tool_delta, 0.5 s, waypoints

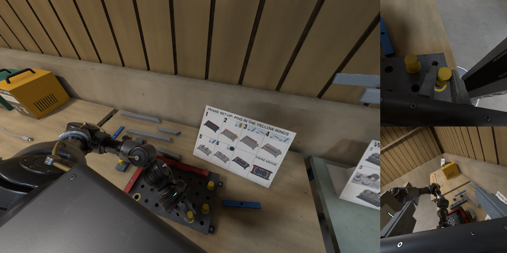R 291 133 231, -90 11 43, 44 23 87, 110. L -2 622 141, 60 62 -51, -65 0 -76, 24. Base. Camera 727, 0 72 70, 100 0 0

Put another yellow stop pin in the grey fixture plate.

R500500500 L491499506500500500476
